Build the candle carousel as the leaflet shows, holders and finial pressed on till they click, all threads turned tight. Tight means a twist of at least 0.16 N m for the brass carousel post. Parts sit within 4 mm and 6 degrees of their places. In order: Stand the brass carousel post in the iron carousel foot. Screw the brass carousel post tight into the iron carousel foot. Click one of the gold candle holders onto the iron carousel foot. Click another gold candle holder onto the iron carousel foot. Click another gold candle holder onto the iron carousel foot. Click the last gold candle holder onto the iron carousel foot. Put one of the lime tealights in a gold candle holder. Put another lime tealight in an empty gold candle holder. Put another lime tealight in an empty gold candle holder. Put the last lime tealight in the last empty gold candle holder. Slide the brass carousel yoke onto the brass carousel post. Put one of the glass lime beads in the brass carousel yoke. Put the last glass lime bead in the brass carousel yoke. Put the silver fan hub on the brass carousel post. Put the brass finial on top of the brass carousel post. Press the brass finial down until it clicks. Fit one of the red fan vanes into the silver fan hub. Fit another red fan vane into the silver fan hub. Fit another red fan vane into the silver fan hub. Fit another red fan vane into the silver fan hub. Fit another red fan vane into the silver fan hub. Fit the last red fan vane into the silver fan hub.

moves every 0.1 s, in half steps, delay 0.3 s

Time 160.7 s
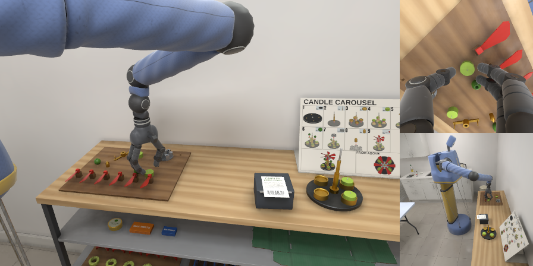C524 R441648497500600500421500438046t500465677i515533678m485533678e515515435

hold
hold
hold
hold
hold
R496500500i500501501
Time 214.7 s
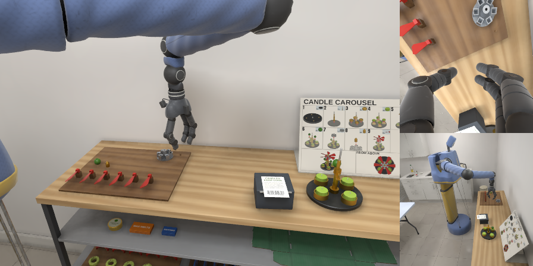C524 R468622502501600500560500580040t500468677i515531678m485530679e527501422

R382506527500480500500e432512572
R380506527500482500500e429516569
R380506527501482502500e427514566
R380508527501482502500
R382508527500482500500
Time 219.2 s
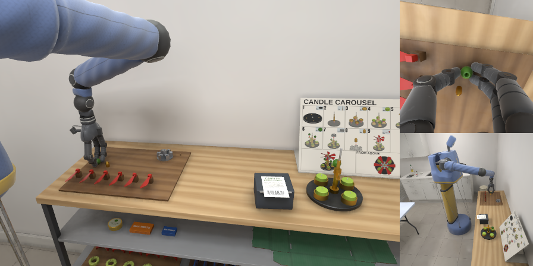C524 R379652523500600499513501599019t500477678i515519679m485517679e461523468

R498500501t500514495i500491497m500491497
R498488501
R501470497m500491496
R513444490502498499500
R531430485500494500500e542450493
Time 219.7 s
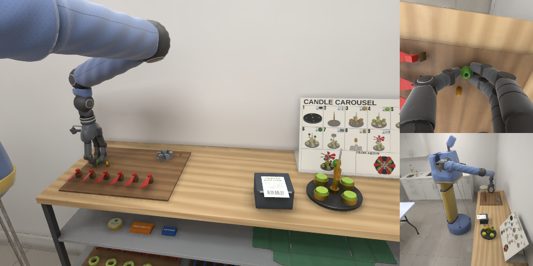C524 R379652524500600499513501599016t500479677i515517678m485516678e461523468

R566444475500490500500
R597468465500486500500
R613482460498482501500e596474454
R613484460497482499500
R610484460497482499500
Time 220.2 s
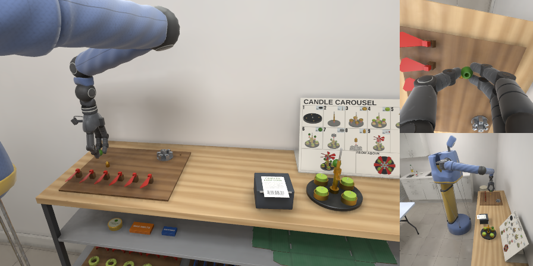C524 R390639520500600501508499600016t500479677i515517678m485516678e477513463

R606484460498482501500e585476444
R607484461500482500500e582470441
R608484460499482498500
R610484460499482498500
R608484460497482499500e573474430
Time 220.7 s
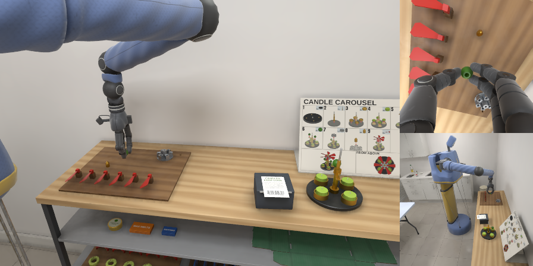C524 R421635509500600501490499600016t500479677i515517678m485516678e502504448

R611486461497482499500e569476427
R608484460500484500500e565478427
R610482460500484500500e563476424
R606484460499482498500e555480426
R607484461499482498500e552482425
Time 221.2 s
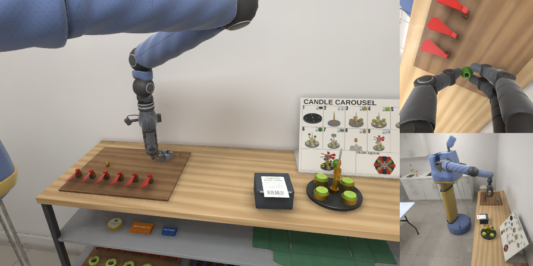C524 R452631498500600500473500596016t500479677i515517678m485516678e523497427

R610484460497482499500e549482423
R608484460499484498500e544482423
R607484461499484498500e539484426
R608482460499482498500e536482425
R607482461500482500500e533482424
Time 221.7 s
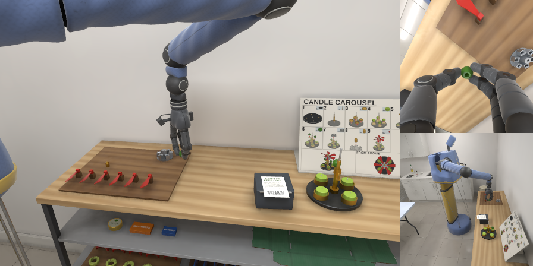C524 R483628488500600500457500590016t500479677i515517678m485516678e537491405

R608484460500482500500e527488430
R608484460499482498500e522488437
R608482460499484498500e521488436
R606484460499484498500e519490439
R606484460499482498500e516492443
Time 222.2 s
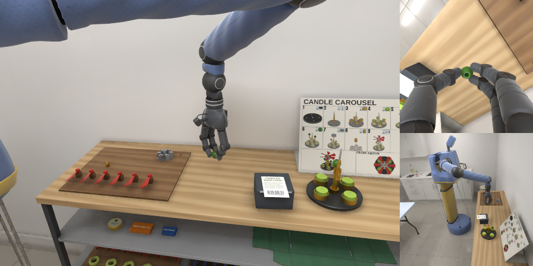C524 R514624477500600500442500582016t500479677i515517678m485516678e546486385

R607482461499482498500e512494452
R610484460499482498500e510494456
R608484460499482498500
R607482461499484498500e510518456
R607482459499484498500e509520458
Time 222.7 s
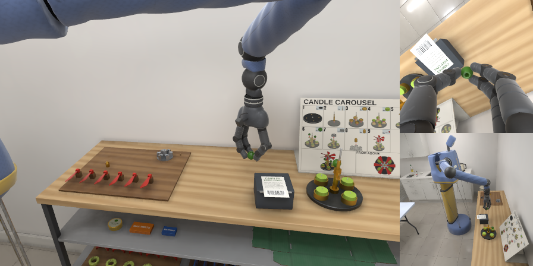C524 R544620467499600500429500571016t500479677i515517678m485516678e551483369

R607484459501482497500e504504475
R608482460501482497500
R607482461499482498500
R607484461499482498500
R603490463499484498500e501522506
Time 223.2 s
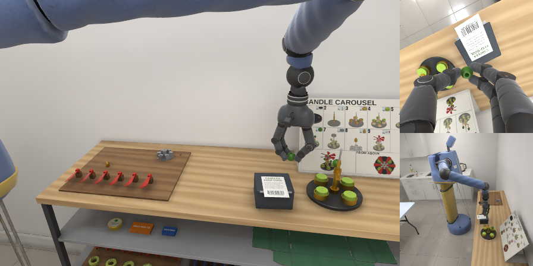C524 R575617456499600500418499558016t500479677i515517678m485516678e552484358

R592502465501486497500
R559524474501490497500
R525540488
R504538500
R497528499
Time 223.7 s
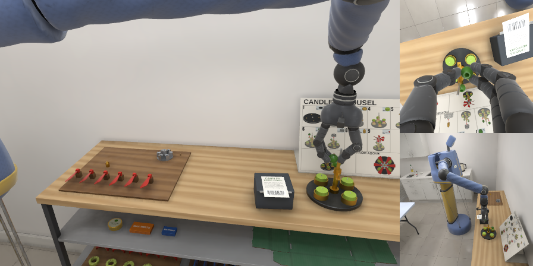C524 R603616446499600500410499545016t500479677i515517678m485516678e553487358

R495510498
R495500498499500498500
hold
hold
hold
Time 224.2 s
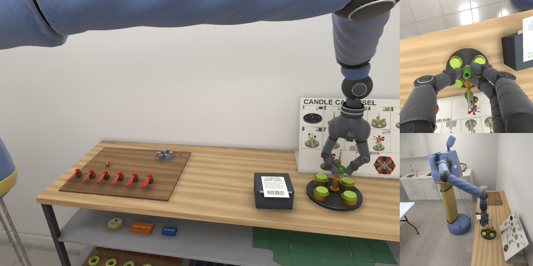C524 R605624446500600500410500544016t500479677i515517678m485516678e553491360

hold
hold
R495494498
hold
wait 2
R497504502
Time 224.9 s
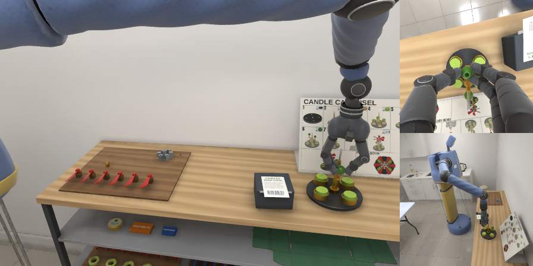C524 R605624446500600500410500544016t500479677i515517678m485516678e553491360

R496512505
R496514505
R498514501
R497514499
R496516497
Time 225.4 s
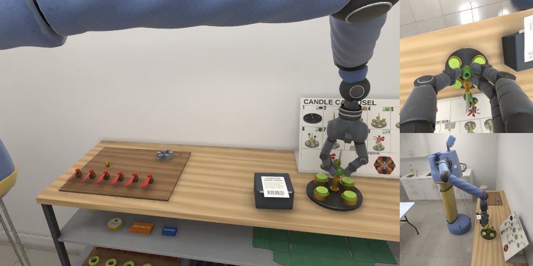C524 R605627447500600499410500544016t500479677i515517678m485516678e552492362

R496508497502500499500
hold
Ri500491496m500491497
hold
Rt500509497i500493497m500494498
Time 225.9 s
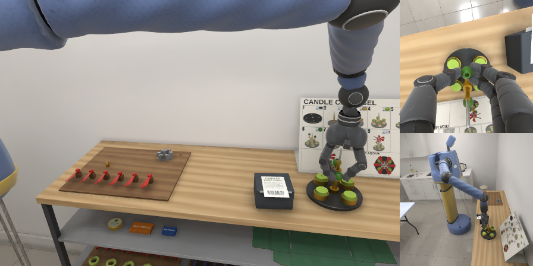C524 R605630447500600500410500544016t500479677i515517678m485516678e552494362

Rt500503499i500498499m500498499
Rt500499500i500501501m500501500
Rt500498500i500502501m500502500
Rt500497500i500503500m500503500
Rt500496500i500504500m500504500
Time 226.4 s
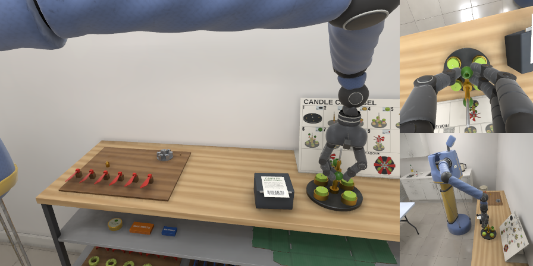C524 R605630447500600500410500544018t500478677i515518678m485517678e552494362

Rt500489500i500514500m500515500
Rt500482500i500520500m500521500
Rt500476500i500525500m500526500
Rt500481500i500520500m500521500
hold
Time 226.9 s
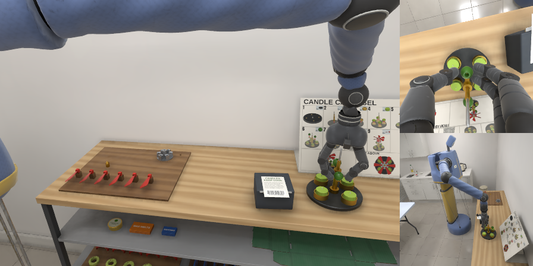C524 R605630447500600500410500544043t500466677i515531678m485531678e552494362

hold
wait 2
R497494499
R497482499
R497464499
R495434498e500470500
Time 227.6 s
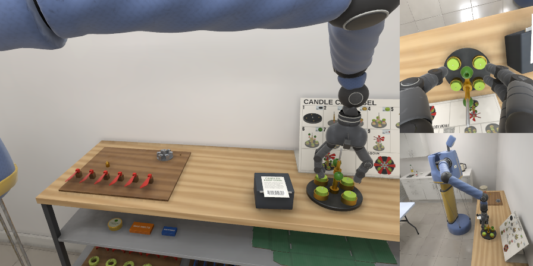C524 R605630447500600500410500544082t500447677i515551678m485551678e552494362

R488414502
R457424522498496501500
R426454539498494501500
R405480555498492501500
R395502558498492501500e493500541
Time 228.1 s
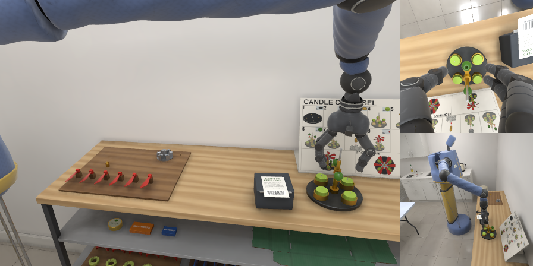C524 R603616448501600501410500543082t500447677i515551678m485551678e553486358

R392510560500492500500e492502543
R395508558501492502500e492506543
R392506560501492502500e491510553
R393510559500492500500e488508557
R392510560501492502500
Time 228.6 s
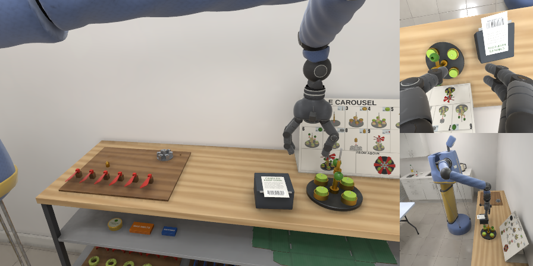C524 R577614463501600500407501537082t500447677i515551678m485551678e551484366

R392510560499492503500
R393508559501492502500
R393510559500492500500e478510572
R395510558500492500500e474506576
R393508559501492502500e471510576
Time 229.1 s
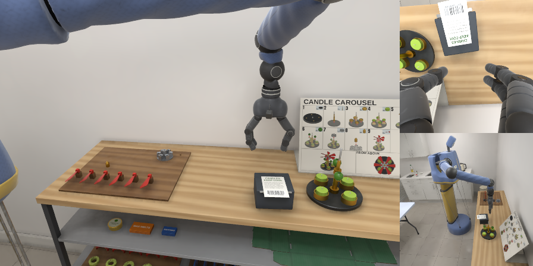C524 R548617479500600500404500529082t500447677i515551678m485551678e547486381

R392510557501492502500e471516571
R394508561500490500500e467516576
R393510559500490500500e461520579
R393510559501492502500e457516579
R395508558501492502500e457516574
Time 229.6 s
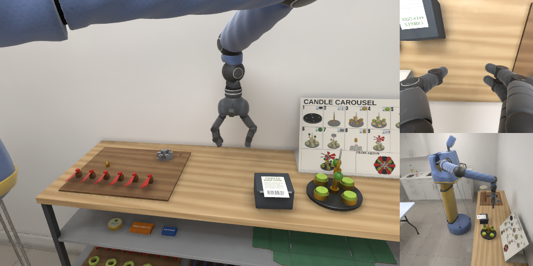C524 R519621496500600500402500522082t500447677i515551678m485551678e539488402

R393506559502492499500e451516577
R393510559502492499500e444520581
R392508560500492500500e441518579
R392512557500492500500e436522579
R392512557500492500500e433526576
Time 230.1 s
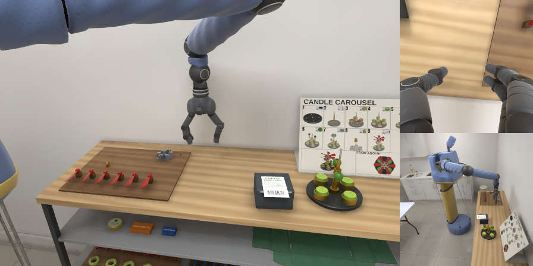C524 R490624512500600500401500514082t500447677i515551678m485551678e526491424

R394506561503492501500e432518575
R398518554503492501500e430524571
R423534543502494499500
R450554525
R478552510
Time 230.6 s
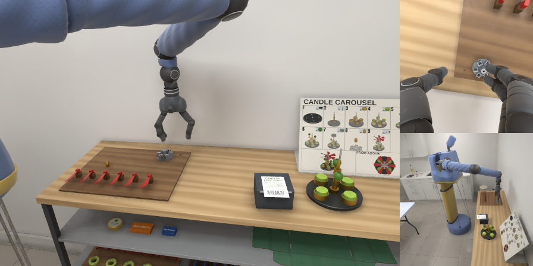C524 R461628529500600500400500506082t500447677i515551678m485551678e507496444

R496536500
R499516498
hold
hold
hold
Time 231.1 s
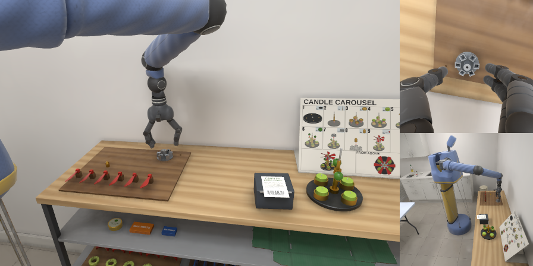C524 R453640534500600500400500504082t500447677i515551678m485551678e500504449

R499510498
R499526498
R499536498
R499538498
R498536497500500500500
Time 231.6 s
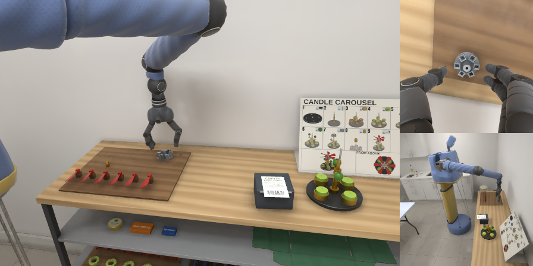C524 R453642534500600500400500504082t500447677i515551678m485551678e500506450

R496524497
R497512499e491508505
hold
hold
hold
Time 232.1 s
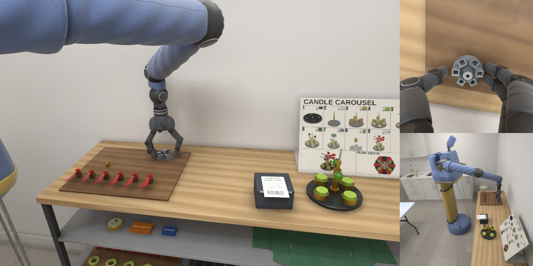C524 R453651534500600500400500504082t500447677i515551678m485551678e498511450

hold
hold
hold
R498498497
hold
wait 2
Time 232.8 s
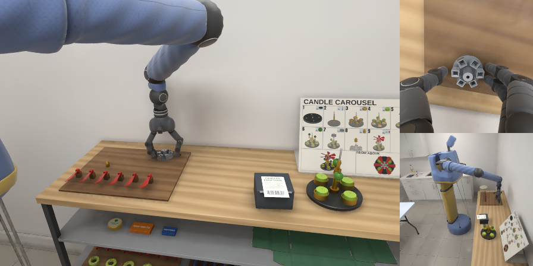C524 R453651534500600500400500504082t500447677i515551678m485551678e498511450

Rt500505500i500495500m500495500
hold
Ri500495500m500495500
Rt500505500i500495500m500495500
Rt500505500i500495500m500495500
Rt500505500i500495500m500495500
Rt500505500i500495500m500495500
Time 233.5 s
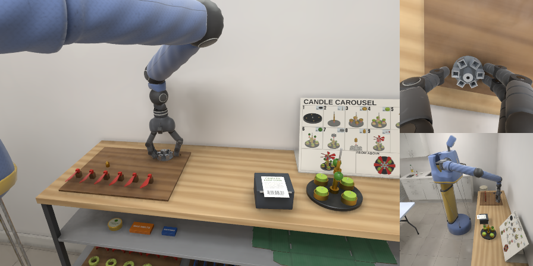C524 R453651533500600500400500504073t500451677i515546678m485547678e498511450

Rt500501500i500494500m500499500
Rt500505499i500496499m500496499
Rt500511498i500493499m500492499
Rt500516497i500491498m500489498
Ri500491498
R497488499t500515497i500490498m500486498
R497474499
